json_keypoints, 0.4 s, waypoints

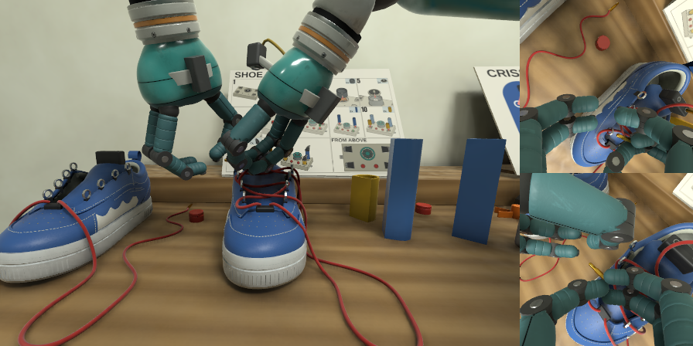R 479 20 114, 32 51 -80, 82 -57 -3, 0, tips 0 -6 129, 12 6 131, -12 2 130. L 489 71 115, 40 -11 -91, 62 -70 36, 16, tips 0 17 129, 12 -16 130, -12 -16 130. Base. Head 0 10. Camera 188 1 158, 98 0 -17, 0 -100 0
{"right": {"points": [440.2, -40.9, 209.4, 470.6, 25.8, 113.9, 487.0, 14.4, 113.2], "thumb": [0.0, -6.3, 129.4], "index": [11.5, 5.7, 131.1], "middle": [-11.5, 2.0, 130.4]}, "left": {"points": [441.2, 84.6, 224.2, 500.0, 58.5, 121.4, 477.8, 83.3, 108.6], "thumb": [0.0, 16.8, 129.1], "index": [11.5, -15.7, 130.0], "middle": [-11.5, -16.3, 130.3]}, "base": [0.0, 0.0, 0.000], "head": [0.000, 0.175]}

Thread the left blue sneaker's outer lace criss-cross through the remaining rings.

{"right": {"points": [453.6, -121.5, 244.6, 473.9, -59.7, 143.3, 488.8, -72.7, 140.3], "thumb": [0.0, -2.5, 127.6], "index": [11.5, 1.9, 128.6], "middle": [-11.5, 0.0, 128.6]}, "left": {"points": [456.6, 33.2, 233.3, 521.3, 3.0, 135.0, 500.8, 31.5, 120.2], "thumb": [0.0, 17.8, 129.9], "index": [11.5, -16.9, 130.8], "middle": [-11.5, -16.4, 130.3]}, "base": [0.1, -0.1, 0.000], "head": [0.002, 0.175]}
